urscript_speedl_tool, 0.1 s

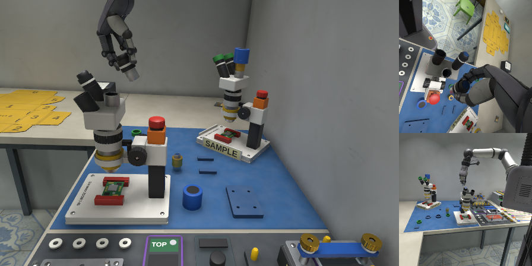R -138 94 520, 41 91 -12, -77 41 49, 23, tips 11 22 104, 20 59 105, 5 58 105, -8 36 47. Base. Camera 413, 3 42 91, 100 -7 0

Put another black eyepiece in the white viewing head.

speedl(in_tool([0.192, 0.102, -0.070, 0.00, 0.00, 0.00]), a=5)
rq_move(227)
set_thumb([0.000, 0.000, 0.000])
set_index([0.000, 0.000, 0.000])
set_middle([0.000, 0.000, 0.000])
set_ring([0.000, 0.000, 0.000])
set_base([0.000, 0.000, 0.00])
